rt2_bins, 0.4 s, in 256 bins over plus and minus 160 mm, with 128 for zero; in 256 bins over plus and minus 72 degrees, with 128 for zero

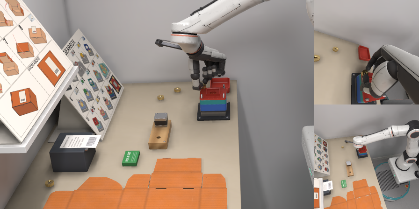R 506 -282 884, -1 -4 -100, -47 -88 4, 7, tips 24 46 154, 25 85 156, 9 62 96, -14 58 86, -30 57 78. Base. Camera 423 1433 1677, 13 -89 -44, -99 -11 -9

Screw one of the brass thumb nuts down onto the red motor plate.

0 129 130 127 128 128 43 255 129 131 127 128 126 128 128 128 125 128 129 125 127 129 126 128 128 128
